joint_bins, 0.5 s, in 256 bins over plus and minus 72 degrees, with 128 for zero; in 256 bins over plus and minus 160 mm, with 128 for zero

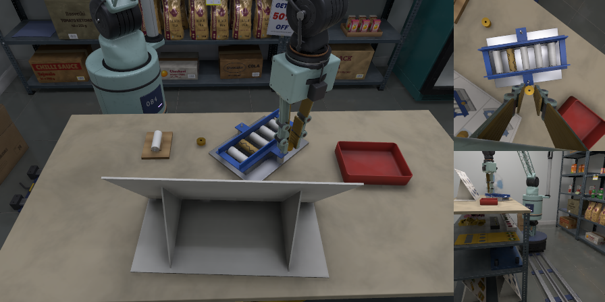R joints 12 36 94 0 50 -163, 818 -162 945, 0 0 -100, 48 88 0, 26. Torso joints 18. Base. Camera 997 -743 1495, -38 59 -71, 84 55 1

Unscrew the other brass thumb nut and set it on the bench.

128 135 117 127 132 182 31 128 128 128 128
